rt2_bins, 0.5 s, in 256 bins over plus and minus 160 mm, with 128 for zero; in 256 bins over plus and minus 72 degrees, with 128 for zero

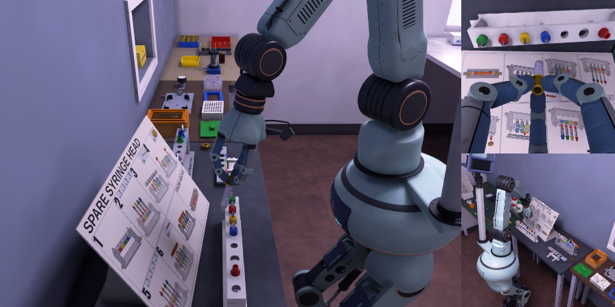R 357 146 1012, 20 8 -98, 53 83 18, 8, tips 0 -13 146, 10 6 146, -11 6 146. Base. Camera 401 823 1452, -5 -87 -49, -100 5 1

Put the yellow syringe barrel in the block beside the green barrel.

0 146 42 136 126 111 122 255 128 128 128 128 128 128 128 128 128 128 128 128
